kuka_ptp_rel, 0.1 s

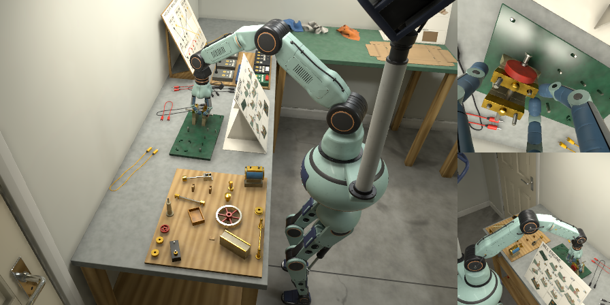R joints 23 46 74 3 55 -110, 558 -237 952, 0 1 -100, 8 100 1, 53, tips 0 -74 146, 12 9 146, -11 9 146. Torso joints 314. Base. Camera 298 1094 1853, 8 -76 -65, -99 -12 3

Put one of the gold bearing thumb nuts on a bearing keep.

GRIP(54.9)
SET_thumb({thumb_x 0.0, thumb_y -1.5, thumb_z 0.1})
